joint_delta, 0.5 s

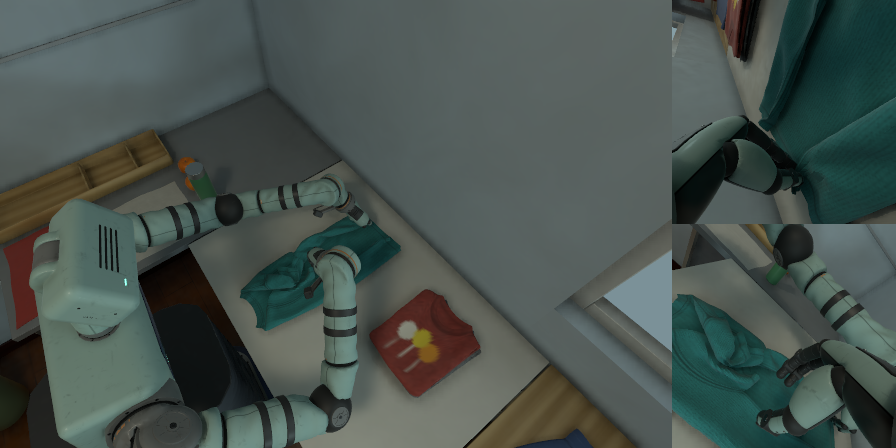R joints 69 30 -27 98 111 -111 14, 516 -21 132, 0 0 -100, 9 100 0, 40, tips 13 13 104, 18 65 105, 3 66 105. L joints 77 22 -31 49 71 -69 -41, 747 100 30, 44 26 -86, -28 95 14, 0, tips 12 -30 106, 15 -42 105, 5 -40 107. Torso joints 153. Base. Camera 347 -417 980, 28 49 -83, 84 -54 -3

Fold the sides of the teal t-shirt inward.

Rt500499500i500500500m500500500 L511484497471494515489500t502478492i502511495m499507496
